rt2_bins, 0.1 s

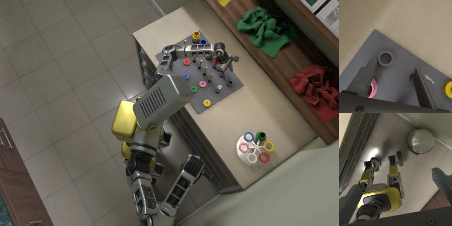R 280 -189 473, 0 0 -100, 0 -100 0, 110. L 406 501 156, 47 -19 -86, -37 -93 0, 57. Base. Camera 218 -345 1666, -7 32 -95, 97 24 1

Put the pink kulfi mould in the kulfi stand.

0 128 128 128 128 128 128 0 117 142 124 125 120 128 122 128 128 128
